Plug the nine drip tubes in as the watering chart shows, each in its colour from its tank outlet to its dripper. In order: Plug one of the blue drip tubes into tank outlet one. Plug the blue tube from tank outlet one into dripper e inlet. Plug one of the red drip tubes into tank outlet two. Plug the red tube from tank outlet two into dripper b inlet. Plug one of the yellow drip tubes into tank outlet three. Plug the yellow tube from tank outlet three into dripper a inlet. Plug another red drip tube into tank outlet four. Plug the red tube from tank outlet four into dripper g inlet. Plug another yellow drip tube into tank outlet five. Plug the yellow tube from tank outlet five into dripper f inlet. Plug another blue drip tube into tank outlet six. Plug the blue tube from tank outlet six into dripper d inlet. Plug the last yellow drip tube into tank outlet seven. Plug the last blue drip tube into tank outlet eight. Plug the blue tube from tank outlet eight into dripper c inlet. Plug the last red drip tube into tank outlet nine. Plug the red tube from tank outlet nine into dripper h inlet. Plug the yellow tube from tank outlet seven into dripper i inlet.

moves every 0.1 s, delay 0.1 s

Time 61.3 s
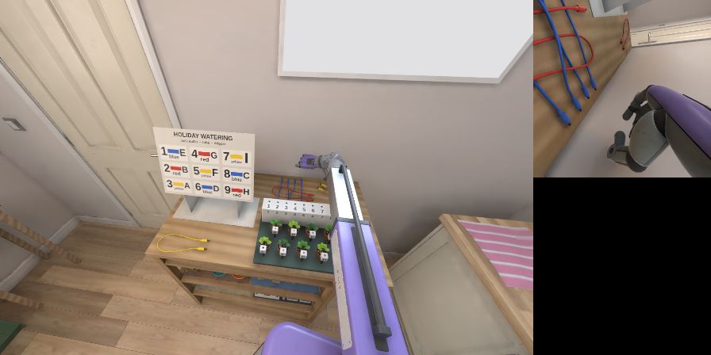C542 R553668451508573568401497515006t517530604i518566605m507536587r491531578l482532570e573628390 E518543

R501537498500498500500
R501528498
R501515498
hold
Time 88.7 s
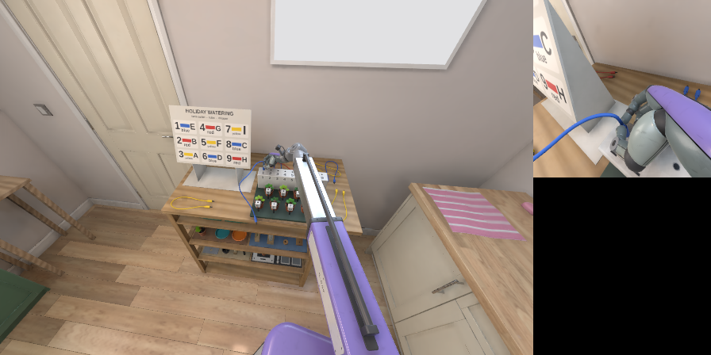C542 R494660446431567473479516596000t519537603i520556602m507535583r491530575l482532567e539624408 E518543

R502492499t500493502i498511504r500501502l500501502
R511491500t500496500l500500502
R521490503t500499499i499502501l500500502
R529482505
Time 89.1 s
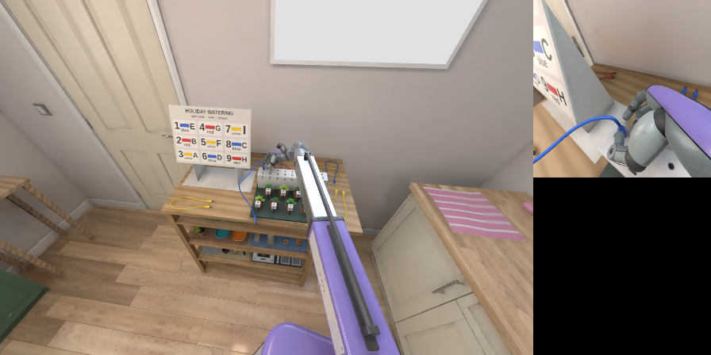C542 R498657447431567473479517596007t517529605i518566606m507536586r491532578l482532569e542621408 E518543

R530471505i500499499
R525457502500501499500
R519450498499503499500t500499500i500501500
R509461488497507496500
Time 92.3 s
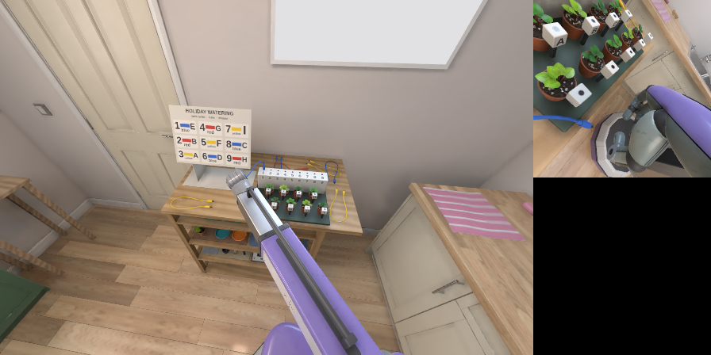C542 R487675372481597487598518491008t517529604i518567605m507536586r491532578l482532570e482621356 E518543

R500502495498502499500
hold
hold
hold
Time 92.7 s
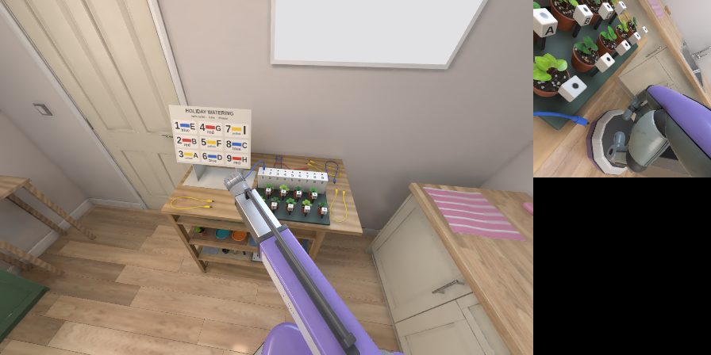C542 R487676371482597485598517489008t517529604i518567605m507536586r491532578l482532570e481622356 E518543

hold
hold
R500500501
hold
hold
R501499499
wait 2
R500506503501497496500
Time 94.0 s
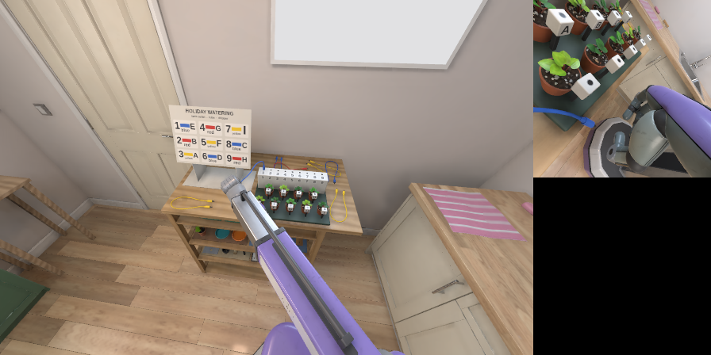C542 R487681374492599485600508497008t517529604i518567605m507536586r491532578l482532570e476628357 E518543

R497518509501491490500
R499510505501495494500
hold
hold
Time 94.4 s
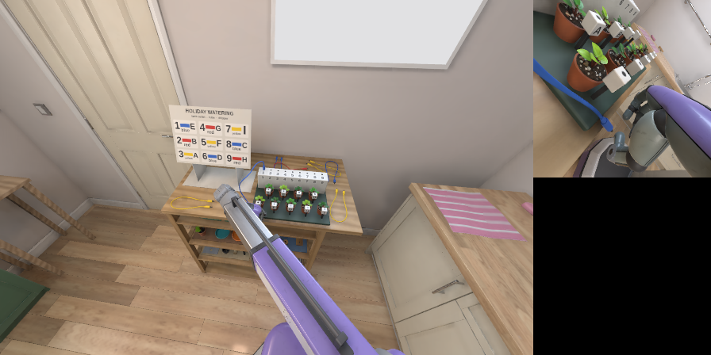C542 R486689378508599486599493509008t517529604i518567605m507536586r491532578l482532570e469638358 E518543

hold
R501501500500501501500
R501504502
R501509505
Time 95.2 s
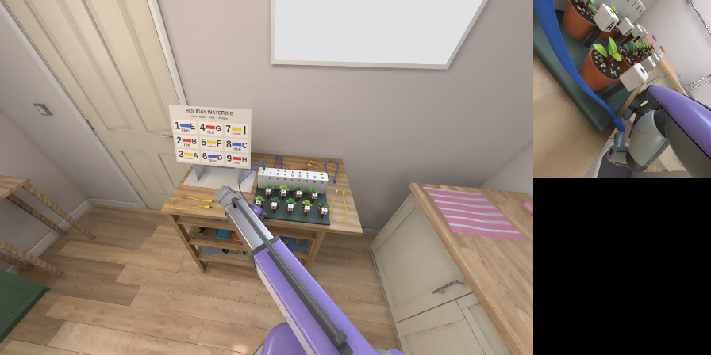C542 R486695381508599486599493509008t517529604i518567605m507536586r491532578l482532570e469643361 E518543

hold
hold
Rt500502500i500498500
Rt500505500i500495499
hold
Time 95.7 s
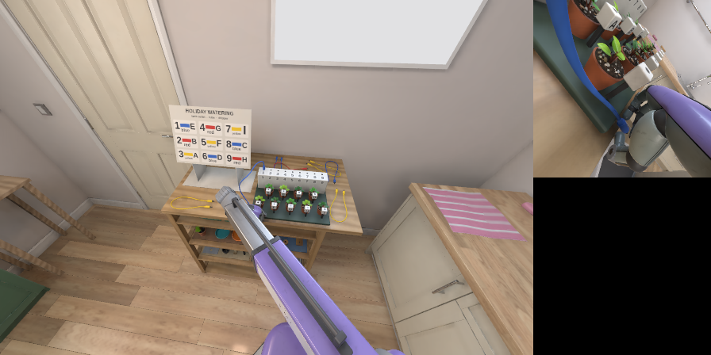C542 R486695381508599486599493509005t517530604i518565605m507536586r491532578l482532570e469643361 E518543

Ri501495499
Rt500502500i501495499
Ri501495499
Ri500498500
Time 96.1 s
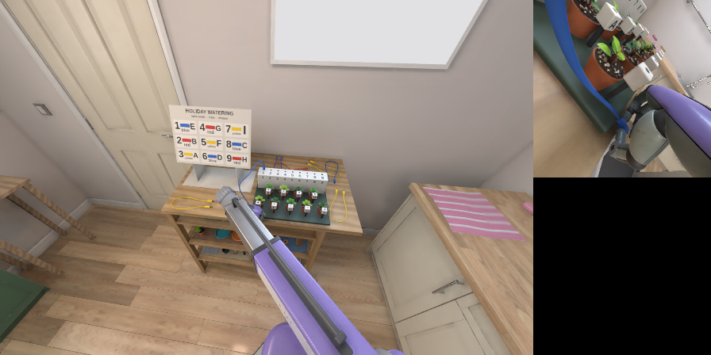C542 R486695381508599486599493509000t517534604i519560604m507536586r491532578l482532570e469643361 E518543

Rt501503497i501496497m500500499r500499498l501500500
Rt502509494i502491494m500498496r500499496l501499497
Rt502513492i503488491l501499496
R501497498t501511494i502488493m500498496r500499496l502499496
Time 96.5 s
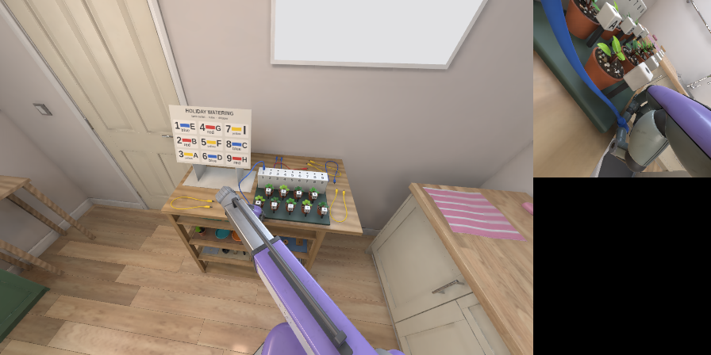C542 R486695381508599486599493509000t518536603i519558603m507534583r491531575l482531567e469643361 E518543

R500490491t501513494i503487493m500498496r500499496l502500496
R498481484501500500500m500498496r500499496l501500496
R497469482505501501500t501513493i503487492m500499496r500499496l501499496
R498460486510501503500m500499496r500499496l500499496
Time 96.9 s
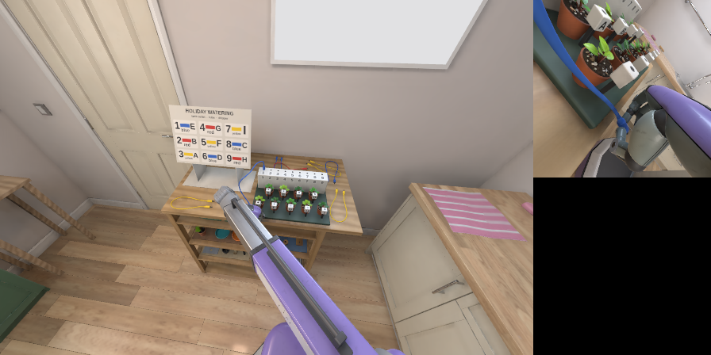C542 R485689377507599488599493508000t518536604i519558604m507532579r492530571l484531562e469637356 E518543

R500457495514501504500m500499496r500499496
R501458503517501504500i503486491m500499496r500499496l500500498
R501461507519501504500m500500496r500500496l501501498
R502464507520501505500
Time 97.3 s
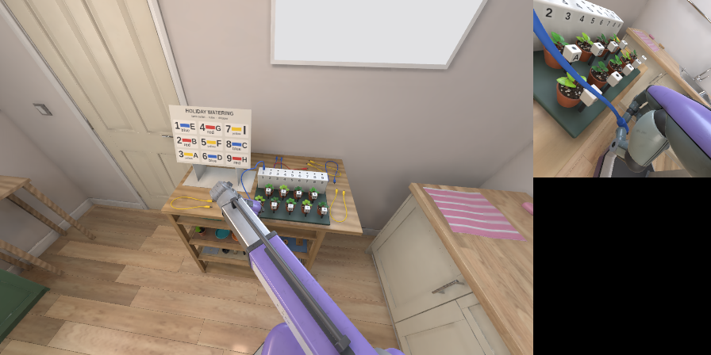C542 R485674377503600507600497506000t518536604i519558604m507531574r492528568l483530558e471626349 E518543

R503473504519502505500m500500497r500500496l500501499
R505483500519502505500
R505489498520501504500
R506491497520501504500m500501498
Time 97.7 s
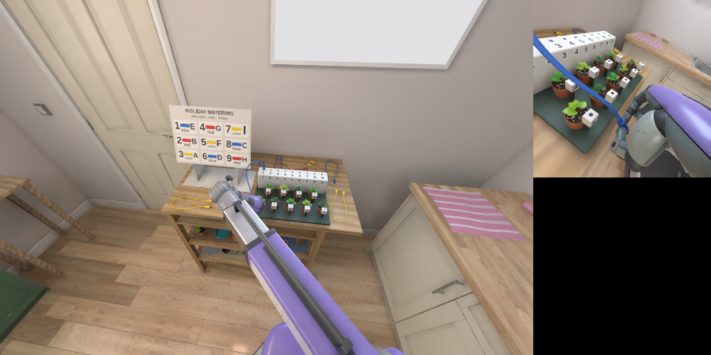C542 R486664380496593536600503504000t518536604i519558604m507532571r492529565l483531556e475618337 E518543

R505493497519502505500
R505493497519502505500
R505493497520501505500
R505493497520501504500
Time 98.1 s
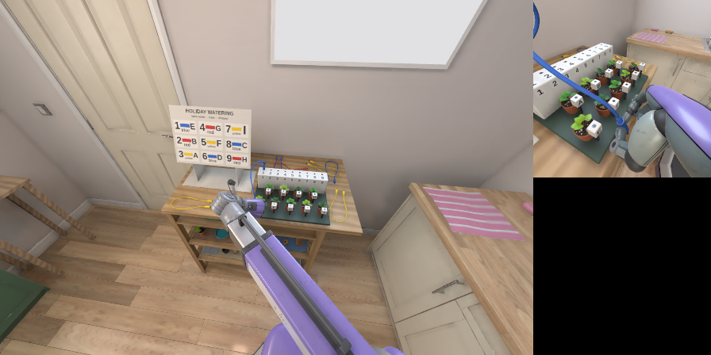C542 R487661380491580559600508503000t518536604i519558604m507532569r492528564l483531556e480621326 E518543

R506494498520501504500
R506494499519502505500
R505498501518501505500
R504504503516501504500
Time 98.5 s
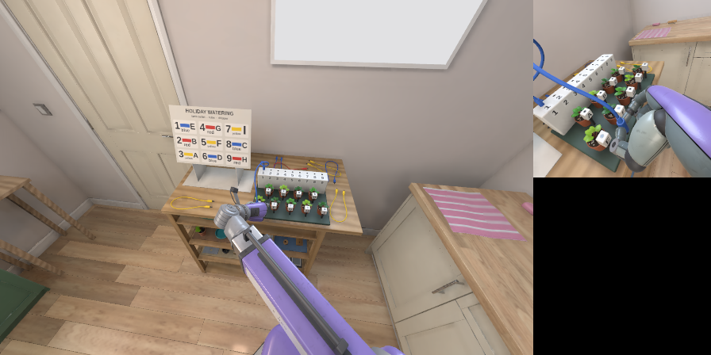C542 R489658380489564576599513504000t518536604i519558604m507532569r492528564l483531556e482624320 E518543

R503511507511501502500
R501515509
R501511507
hold
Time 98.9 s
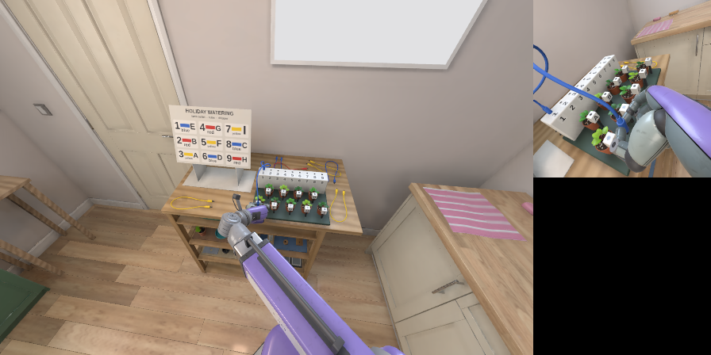C542 R489663384488553584599515505000t518536604i519558604m507532569r492528564l483531556e484632319 E518543

hold
hold
hold
R499506516499500498500
R498512531498500496500
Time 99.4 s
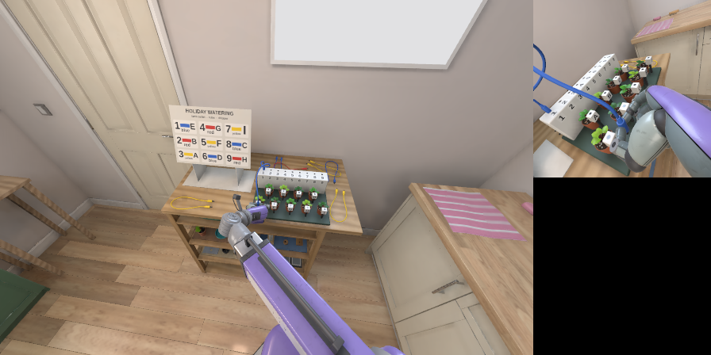C542 R490663384488554584599515505000t518536604i519558604m507532569r492528564l483531556e484632319 E518543

R498514535
R499510526
R500506514
R501504504
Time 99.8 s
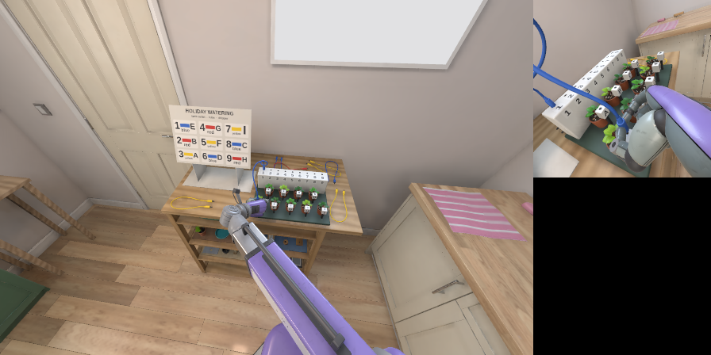C542 R489668396490556583599511504000t518536604i519558604m507532569r492528564l483531556e481637330 E518543

R501503499
R501503499
R501503500
R501503500
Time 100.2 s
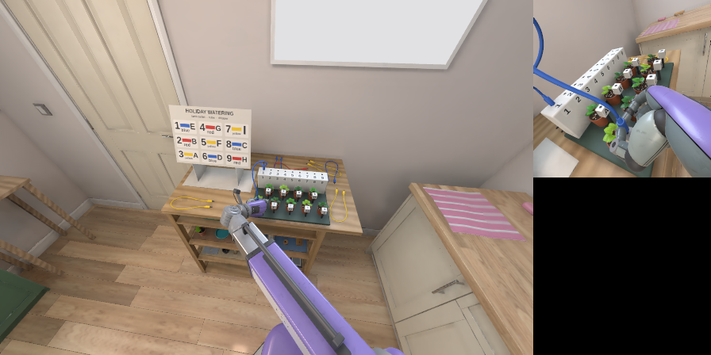C542 R489670397490555583599511504000t518536604i519558604m507532569r492528564l483531556e481638332 E518543

hold
hold
hold
R500503500t501519487i504481485m500500501r500501499l501500502
R500505500t502524481i506477479l501500501
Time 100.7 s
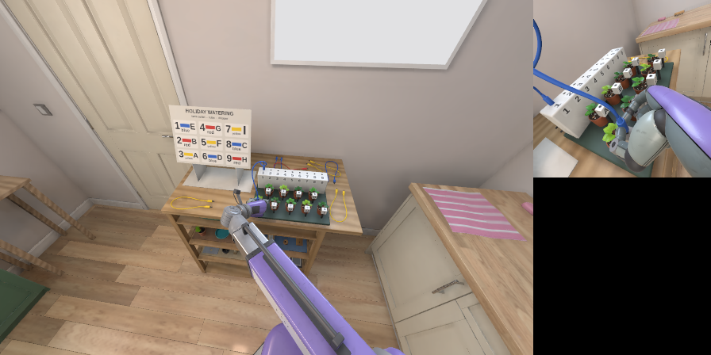C542 R489671397490555583599511504000t518536604i519558604m507532569r492529564l483531556e480639332 E518543

R501507500
R501508500t503526481i506476479r500500498
R501508500
R500509500
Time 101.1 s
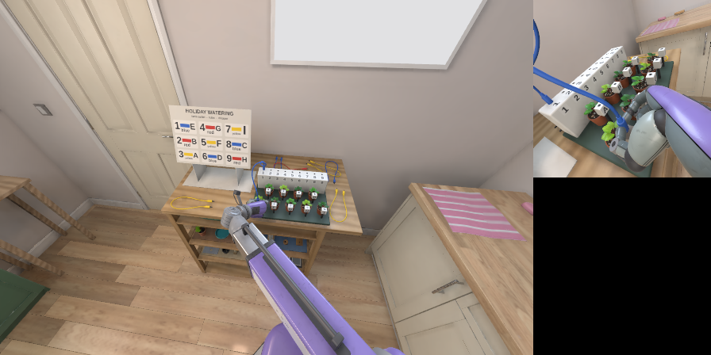C542 R489672397490555583599511504000t519537604i519557603m507532570r492529565l483531557e480640332 E518543

R500510500
R500511500
R499511501
R499509501t500521486i504482486
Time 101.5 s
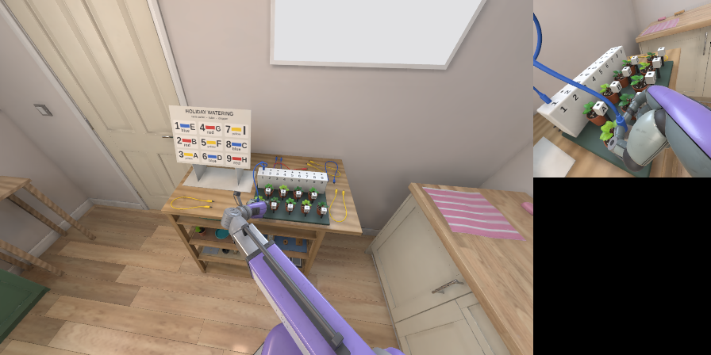C542 R489673397490555583599511505000t522536603i520557602m507532570r492529564l483531556e480641332 E518543

R499505501t499508496i501493496r500500499
R499500501t499500500i500501500r500500501l500500501
R499498501t498499500i500501501r499500500l499500500
R500497501r500500499l500500499
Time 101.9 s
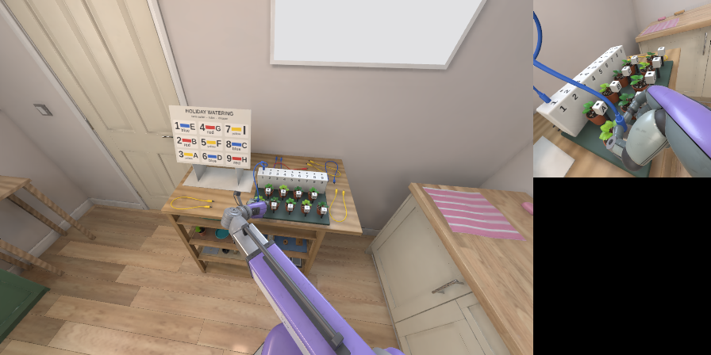C542 R489672397490556582599511504000t523536604i519559602m507532570r492529565l483531557e480640332 E518543

R500492500t499499499i500500501r500500499l501500500
R501487500t500497501i500502501l501500500
R501483499500500500500t500496499i500502500
R501483499t500496499i500502499
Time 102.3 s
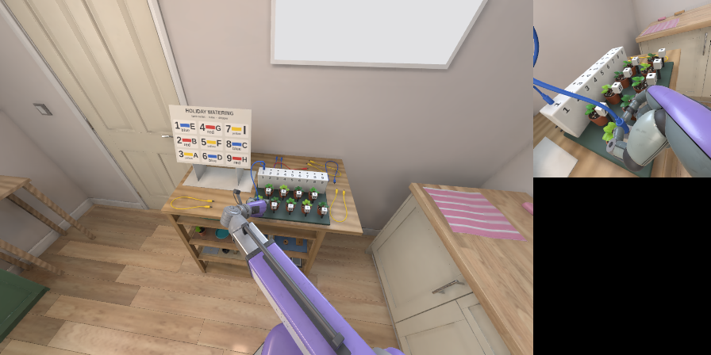C542 R488670397490556582599511504000t521534604i519561604m507532570r492529564l483531556e481638332 E518543

R501488499t499499499i499502500m500500504r500500503l500500502
Rt498501500m500502508r499501505l500500508
R501498500t497502500i499501501m499502511r499501505l499500506
Rl499501509
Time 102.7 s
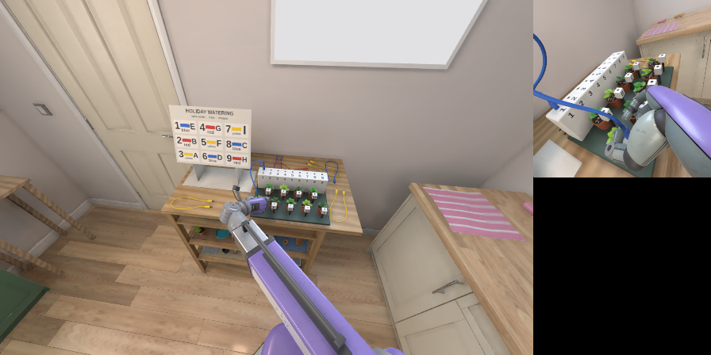C542 R489666396490556582599511504002t520531603i518563604m507533574r492529567l483531559e481634332 E518543

Rm500502505r500501503l500501505
R501500500t499500500m500502506r500501507l500501508
R501500501t500504499i501496499m500501504r500501505l501501504
R501499502t499501500i500499500m500501503r499501504l500501504
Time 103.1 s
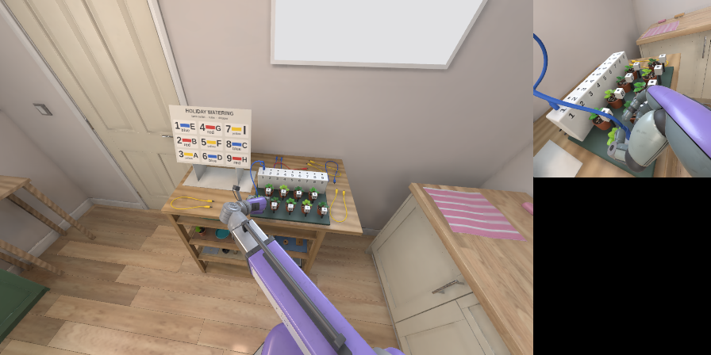C542 R489665397490556582599511504002t518532603i518563604m507535585r492531576l482532568e481634332 E518543

R501499501t499504501i500497500
Ri500496500
Rt500503501
Rt500502499i500498499
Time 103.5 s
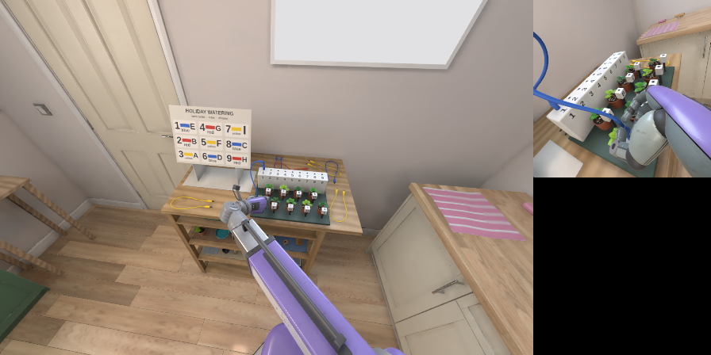C542 R489665397490556582599511504000t517536604i519560604m507536586r491532578l481532570e481634332 E518543

Rt501509494i502491494m500499498r500499497l501500498
Rt502515490i503485489m500498496r501499496l502499496
Ri503487491m500498496r501499496
R501501499t501509496i502491495m500498496r500499496l502500496
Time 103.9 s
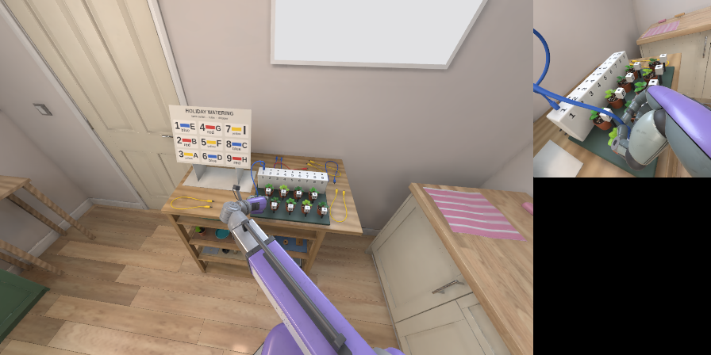C542 R489666397490556582599511504000t518540602i520555602m507535584r492531576l482532567e481634332 E518543

R501504499t500504499i500495498m500498496r500499496l502500496
R501507499t500501500i501498499m500499496r500499496l501499496
R501509499m500499496r500499496l501499496
R501510499i500498499m500499497r500499496
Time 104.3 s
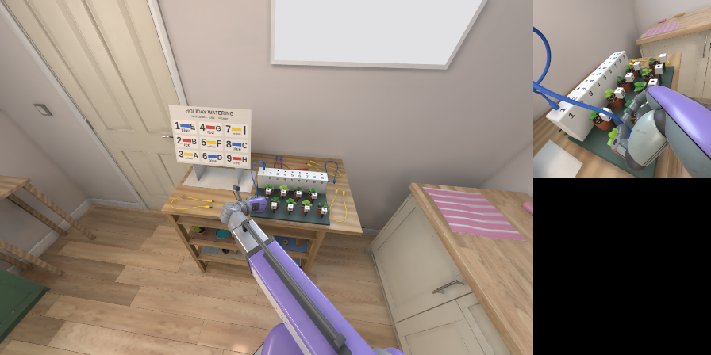C542 R489666397490556583599511504000t519539603i519556603m507533579r492530572l484531563e480635333 E518543

R501510499t499502500i500498500m500500498r500500497l500501500
R500510499t498501500i499499501m500501501r500501499l500501503
R500511499m500502503r500501502l500501504
R500510501m500502504r499501503l500500505
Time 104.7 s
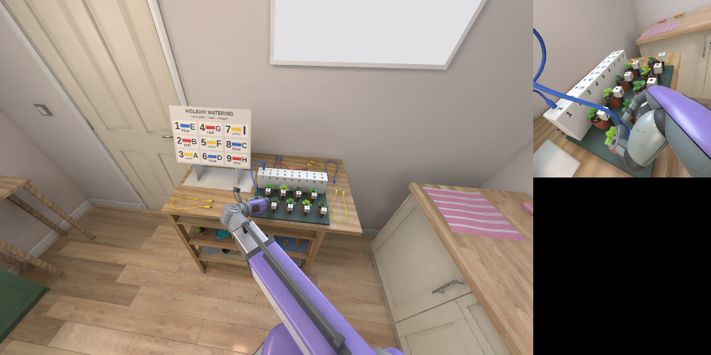C542 R489668397490556582599511504000t520538603i520555602m507533577r492529569l483531561e480637332 E518543

Ri500500501m500501504
R500508500t498501500m500501503r500500502l500501504
Rm500501503r500500501
Rr500500501l500501503
hold
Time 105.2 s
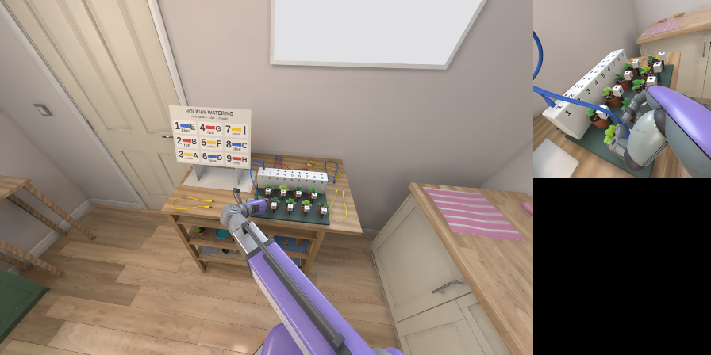C542 R488669397490556582599511505000t520538603i520555601m507535583r492531576l482532567e480637332 E518543

Rm499500501
R501503500t498499501i499503503m499500502r500500501l500500502
R501499500t498495501i498507503m500501503
R501495500t498492501i498510503m500501503r500501502l500501502
R501493498t499493501i498510503l500501502
R502492489t500496500
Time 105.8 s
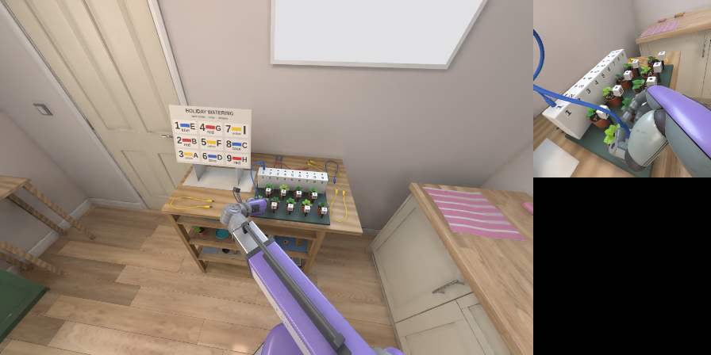C542 R489667396490556582599511504003t518532604i518563604m506536586r492531578l482532569e481635331 E518543

R503492480
R503485474l500500501
R502476474
R501463480
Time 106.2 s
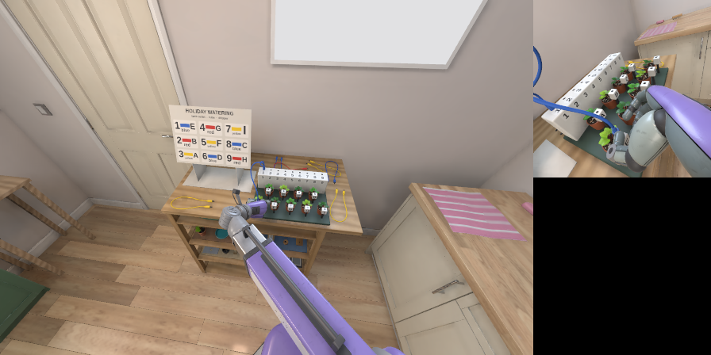C542 R489663389490556582599511504007t518529604i518566605m506536587r492532578l482532570e482631323 E518543

R501453488
R501447493
R501446494
R501446494
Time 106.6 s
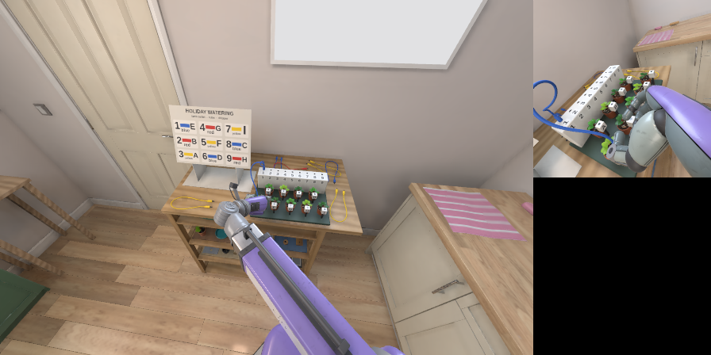C542 R489647384490556582599511504007t518529604i518566605m506536587r492532578l482532570e483619320 E518543

R501445494
R501445494
R501447494
R501455495
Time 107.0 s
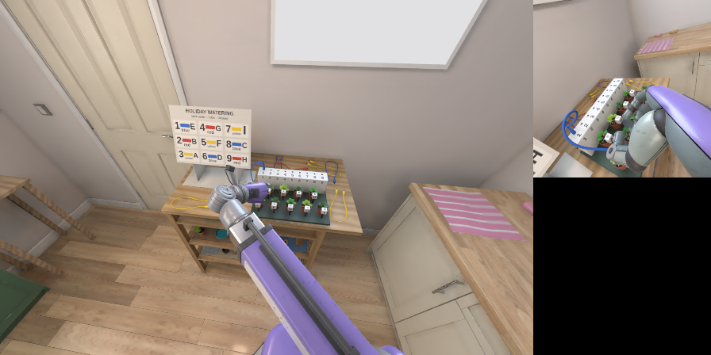C542 R489626381490556582599512504007t518529604i518566605m506536587r492532578l482532570e483602318 E518543

R501465497
R501480499
hold
hold
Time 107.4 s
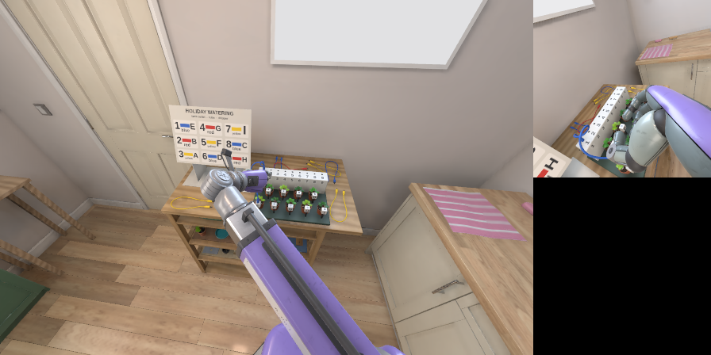C542 R489612380490556582599511504007t518529604i518566605m506536587r492532578l482532570e482590317 E518543

hold
R502499499 B503501500
B512502500
B524504500
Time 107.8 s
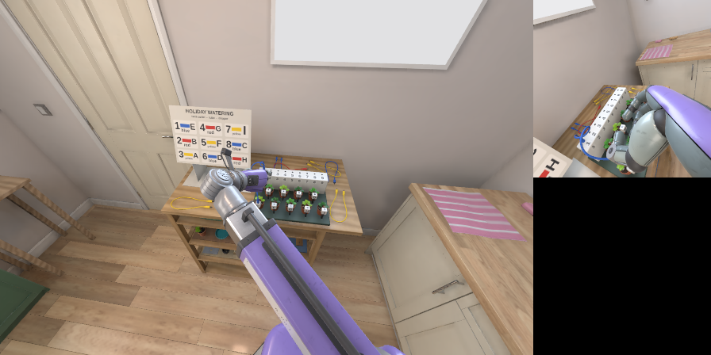C542 R490611380490556583599511504007t518529604i518566605m506536587r492532578l482532570e483591318 E518543

B536507500
B546509500
B553510500
B558511500
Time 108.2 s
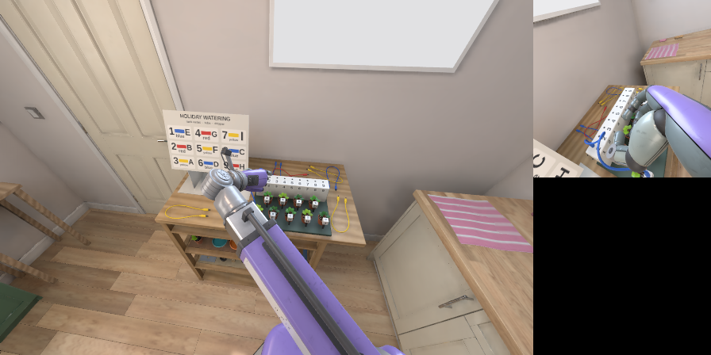C542 R490612380490556582599511504007t518529604i518566605m506536587r492532578l482532570e482591315 E518543

B559511499
B557510499
B551509500
B543508500
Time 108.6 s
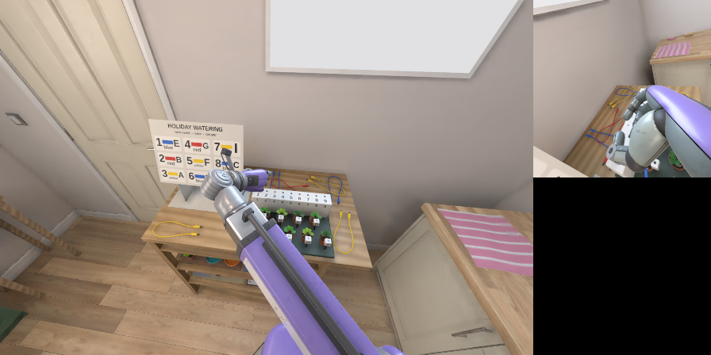C543 R490612380490556582599511504007t518529604i518566605m506536587r492532578l482532570e482591316 E518543

B533506500
B521504500
hold
hold
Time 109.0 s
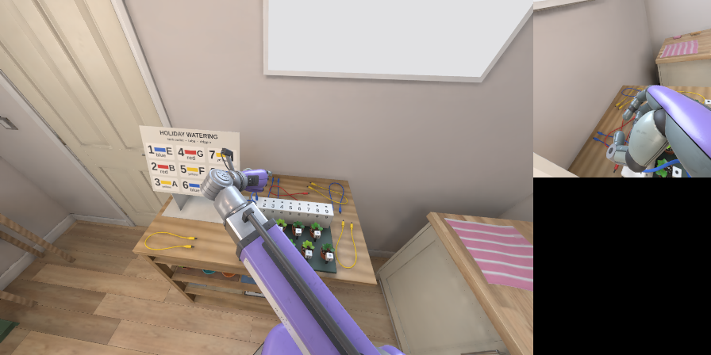C543 R490612379490556582599511504007t518529604i518566605m506536587r492532578l482532570e482590315 E518543

hold
hold
hold
R501499505498496498500
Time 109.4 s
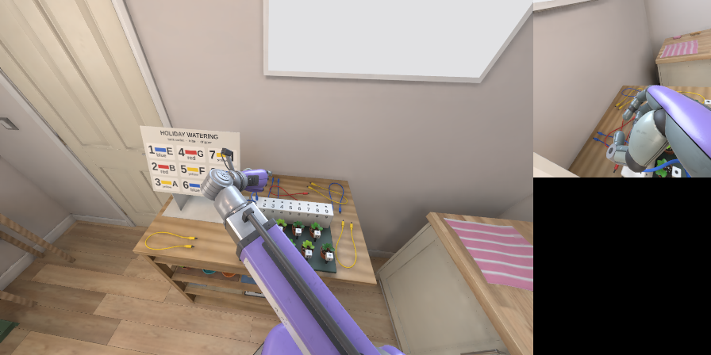C542 R490612380490556582599511504007t518529604i518566605m506536587r492532578l482532570e483591317 E518543

R501498509495491496500
R501498514493487493500
R501498517492485492500
R501499518492484491500
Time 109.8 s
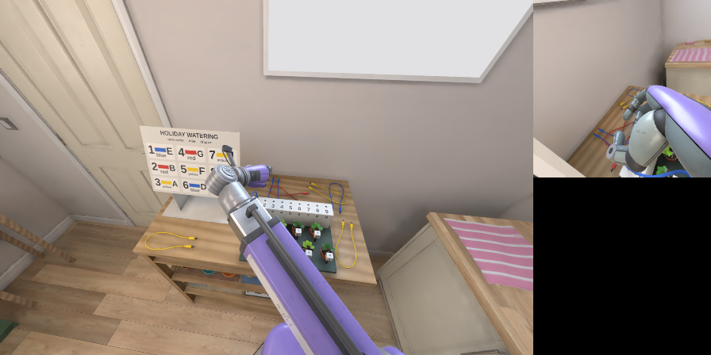C542 R489612385483564575598504519007t518529604i518566605m506536587r492532578l482532570e486589321 E518543

R501499516492483491500
R501500515492483491500
R501501514492483491500
R501502513492483491500
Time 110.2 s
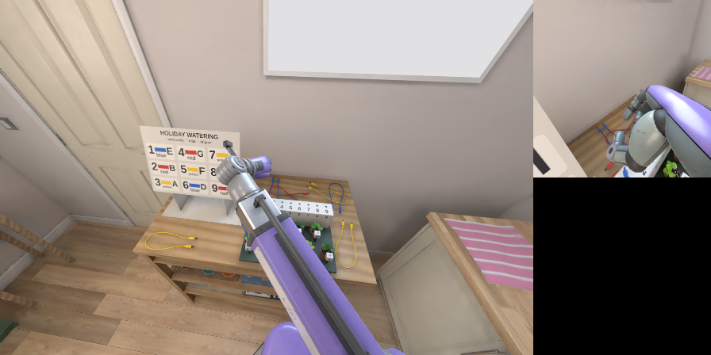C542 R489612390477573564592496538007t518529604i518566605m506536587r492532578l482532570e489587324 E518543

R501502512492483491500
R501502512493483491500
R501502512493483491500
R501502511493483491500
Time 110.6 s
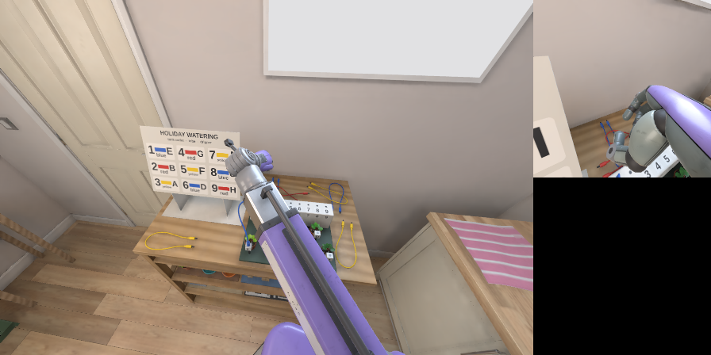C542 R489614395473583550580490559007t518529604i518566605m506536587r492532578l482532570e494585330 E518543

R501503511493482491500
R501503510494482491500
R501504509494482491500
R501504509495482491500
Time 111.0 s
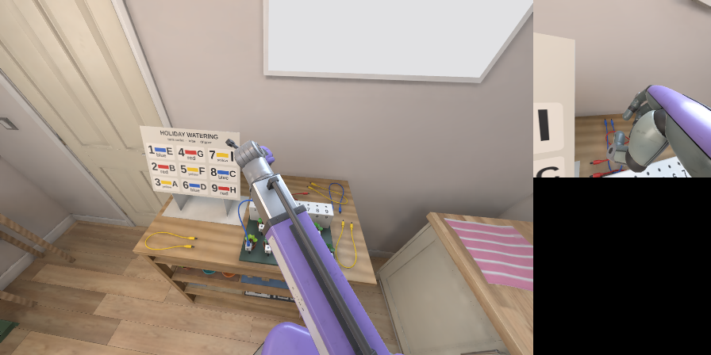C542 R489616399474591533559488580007t518529604i518566605m506536587r492532578l482532570e499583337 E518543

R500504508495482492500
R500504508495482492500
R500504508495482492500
R500505508496481492500
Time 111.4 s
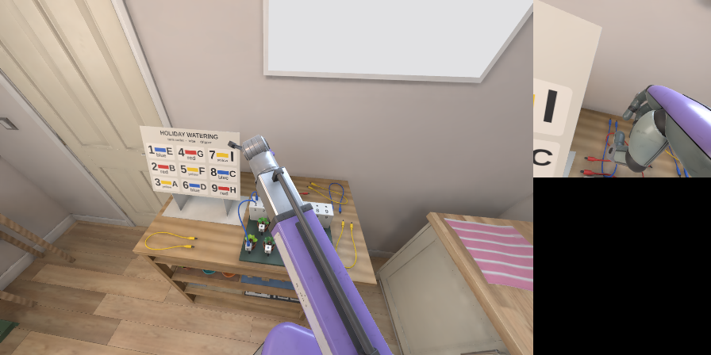C542 R488618403479596520536488592007t518529604i518566605m506536587r492532578l482532570e502582343 E518543

R501505508496481492500
R501505508497481493500
R501505507497481493500
R500505507497480494500
